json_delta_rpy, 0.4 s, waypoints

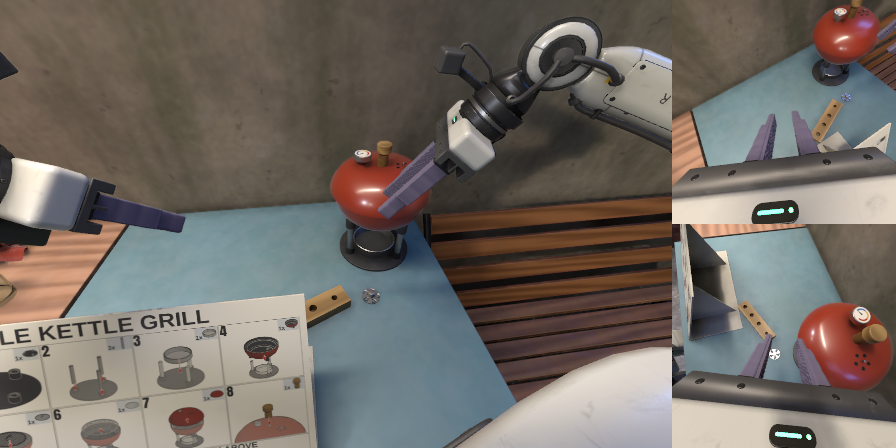R 435 -289 256, 39 40 -83, 73 -69 1, 44. L 508 44 284, 47 -47 -75, -71 -71 0, 30. Base. Head -27 40. Camera 146 -39 516, 68 -35 -64, -45 -89 0

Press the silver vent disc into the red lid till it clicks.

{"right": {"position": {"x": -19.9, "y": 5.7, "z": -155.1}, "rotation": {"roll": 1.7, "pitch": -1.1, "yaw": -1.8}}, "left": {"position": {"x": 0.3, "y": -0.1, "z": -0.4}, "rotation": {"roll": 0.1, "pitch": 0.0, "yaw": 0.1}}, "base": {"forward": -0.2, "left": 0.0, "turn_left": 0.0}, "head": {"pan": -0.1, "tilt": 0.0}}
